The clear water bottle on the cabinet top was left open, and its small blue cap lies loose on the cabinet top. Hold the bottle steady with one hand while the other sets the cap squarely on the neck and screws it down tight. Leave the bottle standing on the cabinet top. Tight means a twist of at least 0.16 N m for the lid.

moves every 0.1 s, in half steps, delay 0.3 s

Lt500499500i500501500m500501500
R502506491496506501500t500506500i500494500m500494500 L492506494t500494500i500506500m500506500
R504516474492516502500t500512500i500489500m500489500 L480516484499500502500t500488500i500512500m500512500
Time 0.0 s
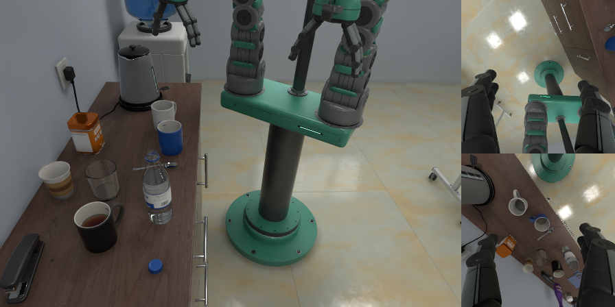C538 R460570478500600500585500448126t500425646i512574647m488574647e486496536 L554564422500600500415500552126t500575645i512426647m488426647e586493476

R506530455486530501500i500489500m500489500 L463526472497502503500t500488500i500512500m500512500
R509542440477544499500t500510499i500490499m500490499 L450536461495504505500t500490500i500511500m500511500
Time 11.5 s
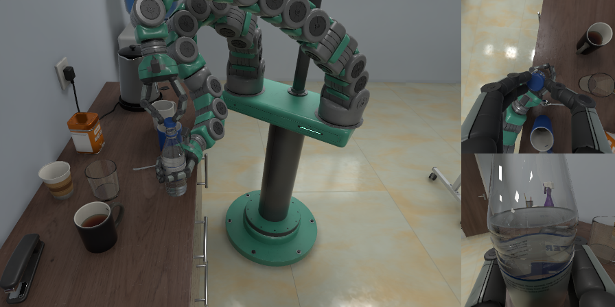C538 R461638402459500409409500541000t500490643i512506645m488506644e462588492 L464601415520589458402513482021t500518645i512482647m488477646e506538473

L499504496
Ri500497499 L500506498
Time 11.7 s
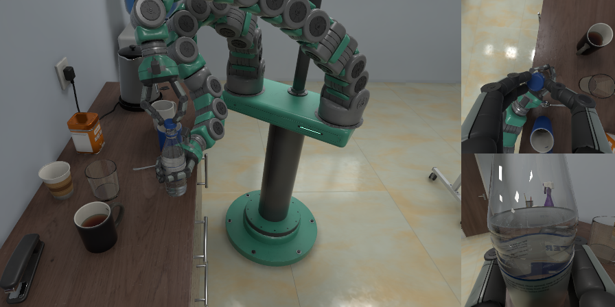C538 R461638402459500409409500541000t500490643i512506645m488506644e462588492 L464601414520589458402513482021t500518645i512482647m488477646e506538472

L500508500
L500510502
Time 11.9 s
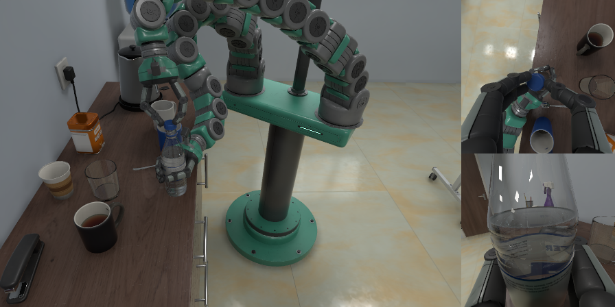C538 R461638402459500409409500541000t500490643i512506645m488506644e462588492 L464602413520589458402513482021t500518645i512482647m488477646e506538472

L500510500
L502510500
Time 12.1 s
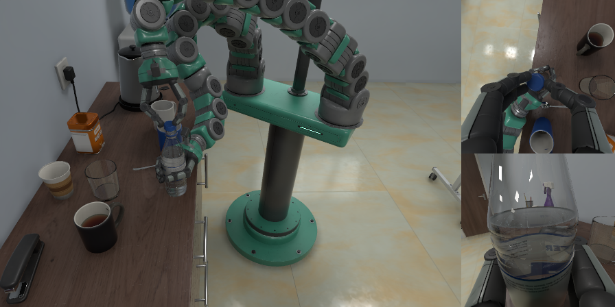C538 R461638402459500409409500541000t500490643i512506644m488506644e462588492 L464602413519589458402513482021t500518645i512482647m488477646e506538472

hold
Lt500494498i500506498
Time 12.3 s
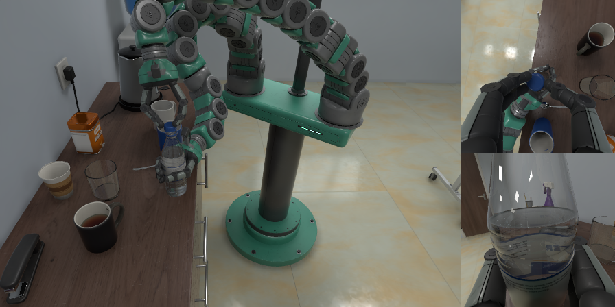C538 R461638402459500409409500541000t500490643i512506644m488506644e462588492 L464603413519589458402513482021t500518645i512482647m488477646e506538472

Lt500492497i500507498m500504499
Lt500491497i500508497m500505499
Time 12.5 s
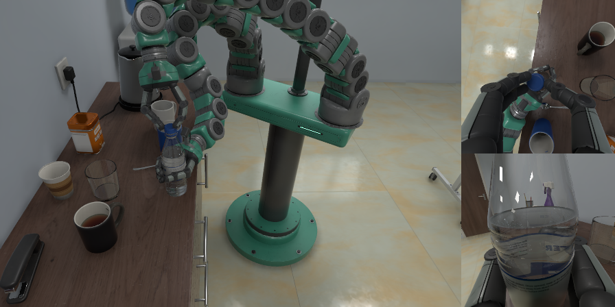C538 R461638402459500409409500541000t500490643i512506644m488506644e462588492 L464604413519588458402513482022t500518645i512482647m488477646e506538472

Lt500493497i500506498m500504499
Lt500498499i500502499m500501499
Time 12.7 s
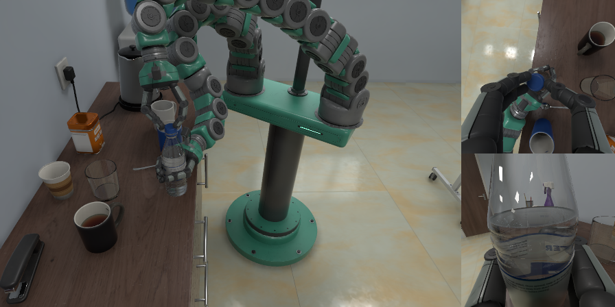C538 R461638402459500409409500541000t500490643i512506644m488506644e462588492 L464604413520588458402513482021t500518645i512481647m488477646e506538472

Lt500501500i500499500m500499500
Lt500502500m500499500
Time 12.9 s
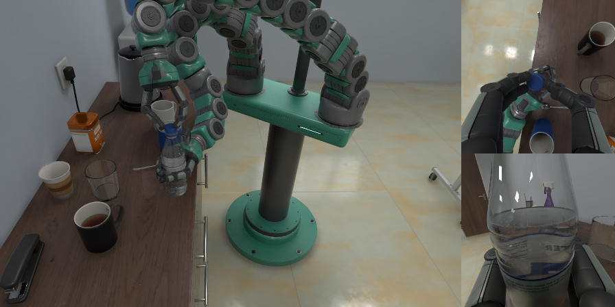C538 R461638402459500409409500541000t500490643i512506644m488506644e462588492 L464604413520588458402513482021t500517645i512481647m488477646e506538472

Lt500502500i500498500m500498500
L500502500t500503500i500497500m500497500
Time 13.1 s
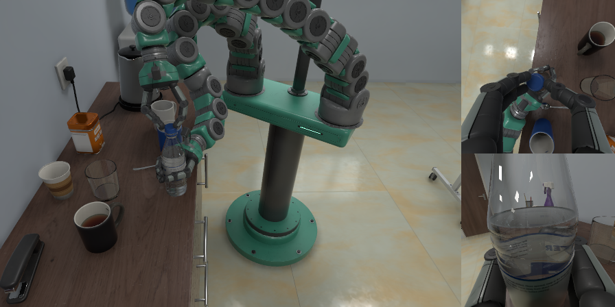C538 R461638402459500409409500541000t500490643i512506644m488506644e462588492 L464604413520588458402513482022t500518645i512481646m488476646e506539472

Lt500508500i500491500m500494500
Lt500510501i500488501m500493501
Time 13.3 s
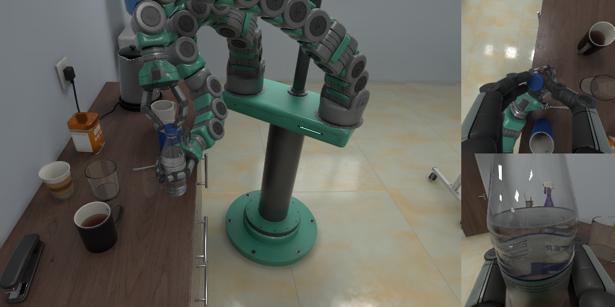C538 R461638402459500409409500541000t500490643i512506644m488506644e462588492 L464604413520588458402513482024t500519645i512481646m488476646e506539472

Li500489501m500495501
Li500496500m500498500
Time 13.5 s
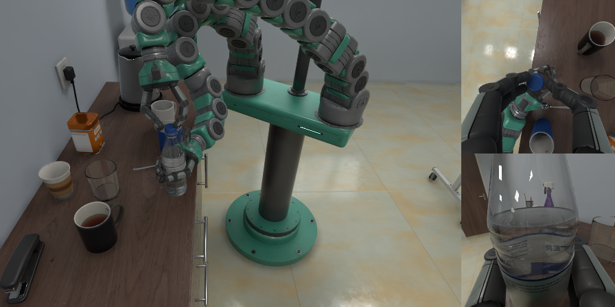C538 R461638402459500409409500541000t500490643i512506644m488506644e462588492 L464604413520589458402513482029t500522645i512479646m488473646e506539472

L500500500502500501500m500502500
L501500498510496506500i500502500
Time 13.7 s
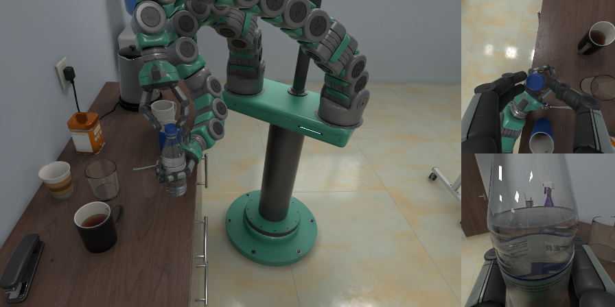C538 R461638402459500409409500541000t500490643i512506644m488506644e462588492 L464604413520589458402513482041t500528645i512471647m488469646e506539472

L503500495519494512500i500501500
L504500493528492516500
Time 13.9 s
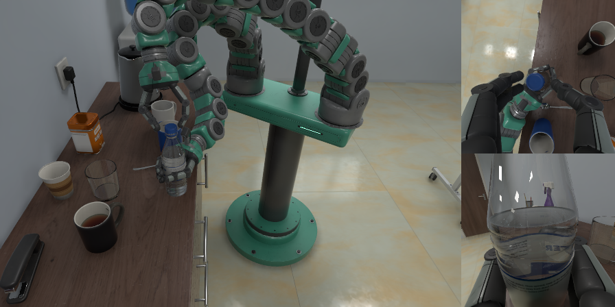C538 R461638402459500409409500541000t500490643i512506644m488506644e462588492 L464604413519589458402513482043t500529646i512470647m488469646e506538472

L504500493535490516500
L504500493537490518500
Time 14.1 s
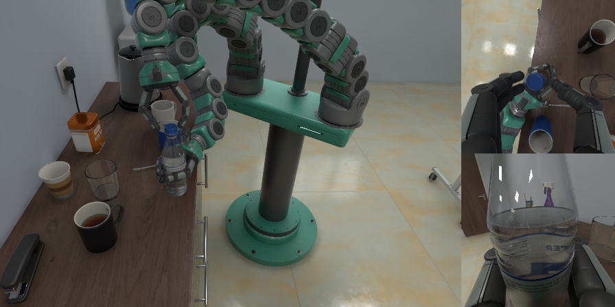C538 R461638402459500409409500541000t500490643i512506644m488506644e462588492 L464604413517592464402510481042t500530646i512471647m488471646e508537469

L504498493535490518500
L505498495530492515500
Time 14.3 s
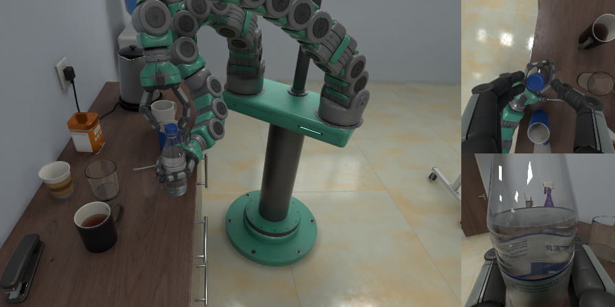C538 R461638402459500409409500541000t500490643i512506644m488506644e462588492 L465605413512596476403507478042t500530646i512471647m488471646e510537462

L503500497524494513500
L500498498512496507500
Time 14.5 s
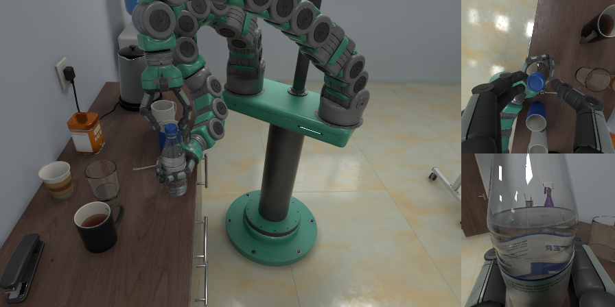C538 R461638402459500409409500541000t500490643i512506644m488506644e462588492 L465605412507599486403504476042t500530646i512471647m488471646e512537458

L500498498505498503500
hold
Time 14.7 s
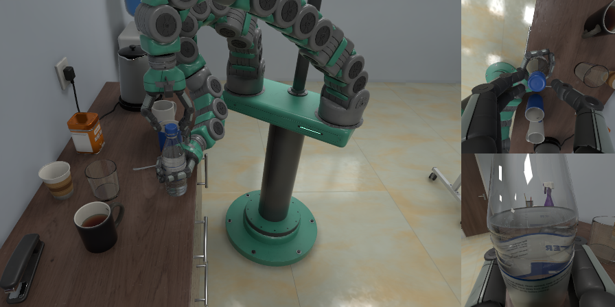C538 R461638402459500409409500541000t500490643i512506644m488506644e462588492 L465605412501600498404501473042t500530646i512471647m488471646e515537451

hold
Lt500497500i500503500m500502500
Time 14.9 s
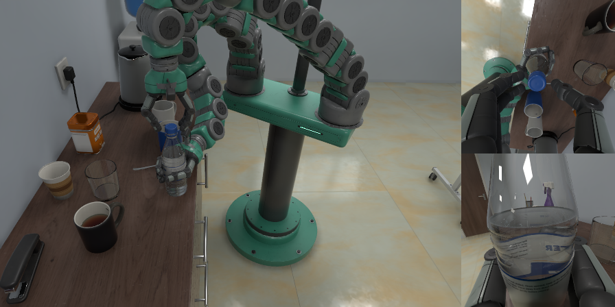C538 R461638402459500409409500541000t500490643i512506644m488506644e462588492 L465604412500600500404500473042t500530646i512471647m488471646e516538450

L502500500t500495500i500505500m500504500
Lt500495500i500505500m500504500
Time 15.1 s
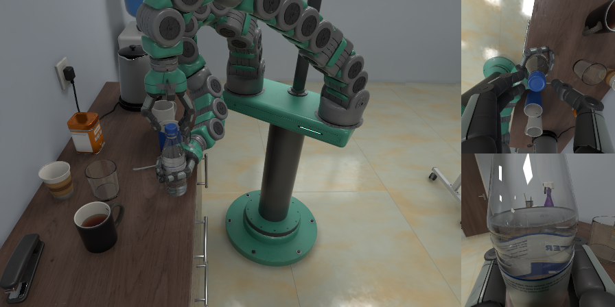C538 R461638402459500409409500541000t500490643i512506644m488506644e462588492 L465604412500600500404500473042t500530646i512471647m488471646e516538449

Lt500495500i500505500m500504500
Lt500495500i500505500m500504500
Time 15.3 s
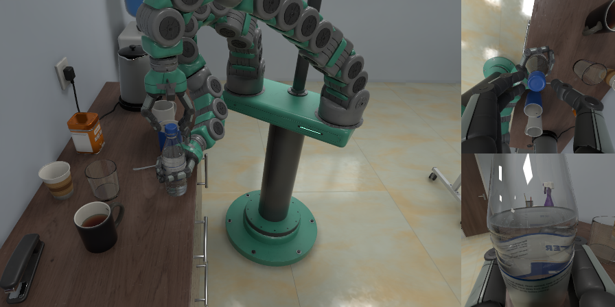C538 R461638402459500409409500541000t500490643i512506644m488506644e462588492 L466604412500600500404500473038t500527646i512473647m488473646e516538449

Lt500495500i500505500m500504500
Lt500495500i500505500m500504500
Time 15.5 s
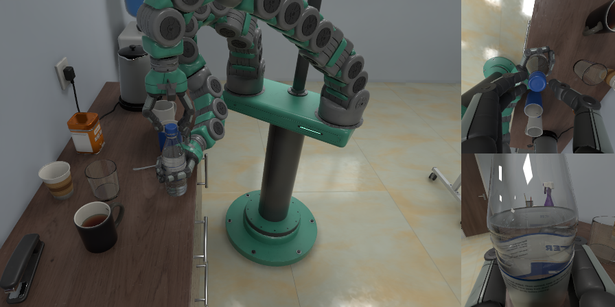C538 R461638402459500409409500541000t500490643i512506644m488506644e462588492 L466604412500600500404500473032t500525646i512476647m488475646e516537449

Lt500500499i500505500m500504500
Lt500500499i500500499m500504500
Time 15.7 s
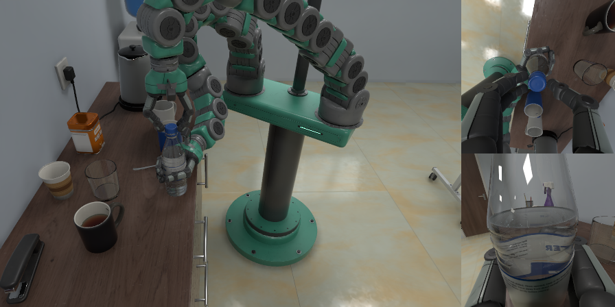C538 R461638402459500409409500541000t500490643i512506644m488506644e462588492 L466604412500600500404500473027t500522646i512478647m488477646e516537449

Lt500493498i500504499
L500500500500502500500t500483494i500510496m500508497
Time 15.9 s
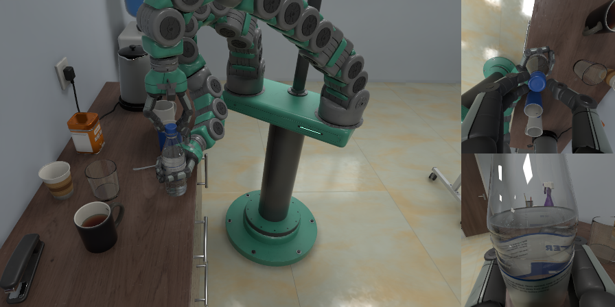C538 R461638402459500409409500541000t500490643i512506644m488506644e462588492 L466604412500600500404500473026t500522646i512480647m488479646e516537449

Rt500505499i500496499 L500502500500514500500t500477491i500516495m500513495
L500504500500530500500t500482493i500513496m500512496
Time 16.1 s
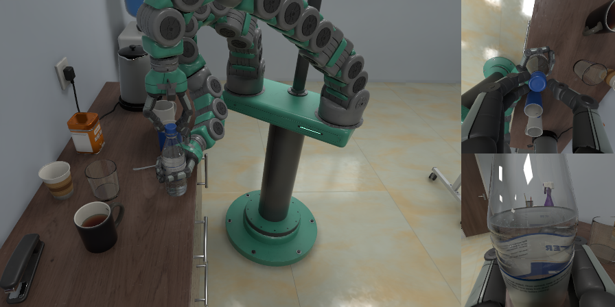C538 R461638402459500409409500541000t500490643i512506644m488506644e462588492 L466604412500600500404500473026t500522646i512480646m488480647e516537449

L500504500500552500500
L500504500500570500500t500482493m500513495
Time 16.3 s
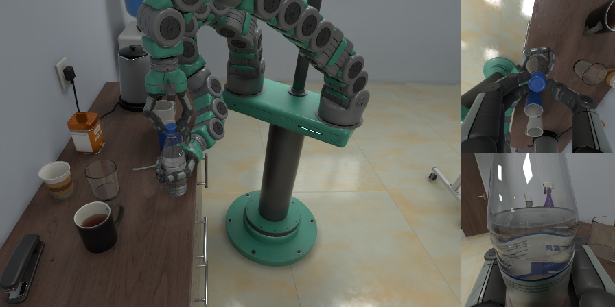C538 R461638402459500409409500541000t500490643i512506644m488506644e462588492 L466605412500600500403500476023t500520645i512481646m488480646e516537449

L500506500500582500500t500480492i500515495m500514495
L500506502500586500500t500478491i500517494m500516494
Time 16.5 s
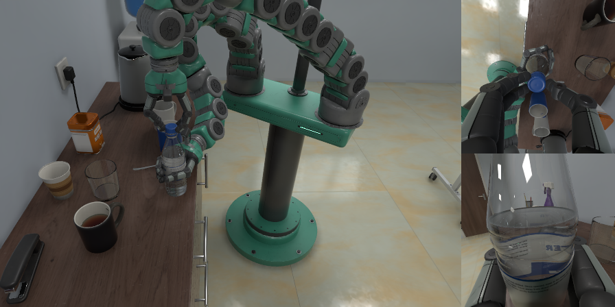C538 R461638402459500409409500541000t500489644i512505644m488506644e462588492 L466605412500600500400500493022t500520645i512481646m488480646e516537449

L502504501500586500500t500477490m500517494
L502502501500586500500
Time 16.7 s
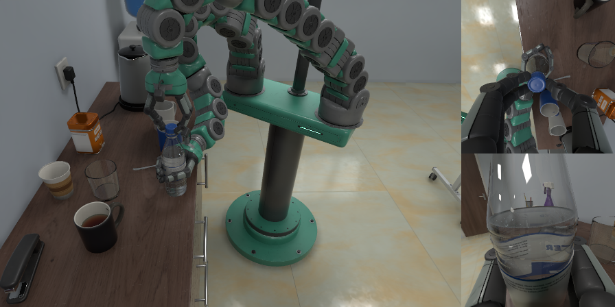C538 R461638402459500409409500541000t500489644i512505644m488506644e462588492 L465605412500600500402500521022t500520645i512481646m488480646e516537449

L502502501500586500500
L502504500500586500500
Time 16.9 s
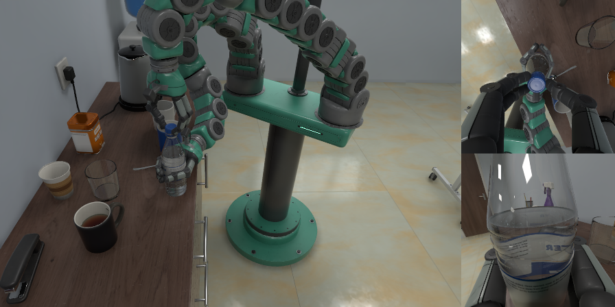C538 R461638402459500409409500541000t500489644i512505644m488506644e462588492 L466605413500600500413500549022t500519645i512481646m488480646e517537449

L502504500502584500500
L502504500502584500500
